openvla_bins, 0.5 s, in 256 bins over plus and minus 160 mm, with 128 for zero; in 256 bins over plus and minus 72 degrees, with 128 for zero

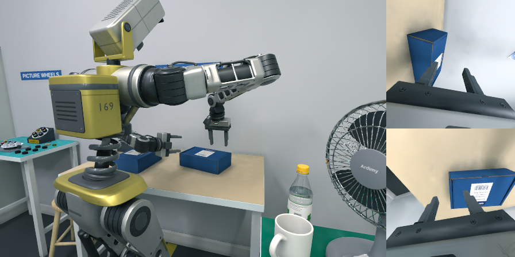R 122 67 1001, 10 92 37, -91 -6 40, 60. L -74 78 1073, 71 3 70, 8 -100 -4, 60. Base. Camera 415, -1 -98 -19

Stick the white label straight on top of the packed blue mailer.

135 125 121 128 127 128 139 128 128 128 128 128 128 139 128 128 128
